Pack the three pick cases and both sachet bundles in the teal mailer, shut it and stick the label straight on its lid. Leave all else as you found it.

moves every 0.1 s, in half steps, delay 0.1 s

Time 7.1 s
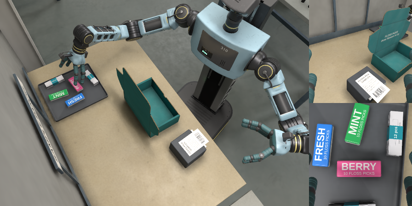C561 R411759430462587468435500576112t519434631i519566631m481566631r481434631e482748492 L588705328404524513511492599112t519566631i519434631m481434631r481566631e662752363

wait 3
R501496503
hold
hold
R503498503
hold
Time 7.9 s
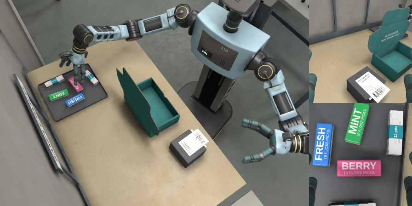C561 R411758430462587468435500576112t519434631i519566631m481566631r481434631e482748492 L588705328404524513511492599112t519566631i519434631m481434631r481566631e662752363

hold
hold
R501508503495500507500t500504500i500495500m500495500r500505500
R503516503488500512500t500505500
R504522506484500517500i500497500m500497500r500503500
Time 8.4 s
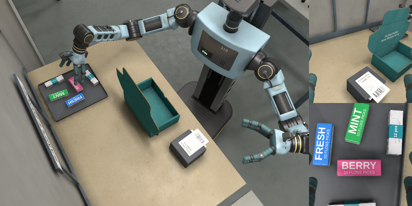C561 R411758430461586467435500576112t519435631i519565631m481565631r481435631e482748493 L588706328404524513511492599112t519566631i519434631m481434631r481566631e662752363

R504520506484500517500t500508502i500488503m500488503r500512503
R504514506488500512500t500501500i500499500m500499500r500501500
Rt500508501i500487502m500487502r500513502
Rt500497499i500504498m500504498r500496498
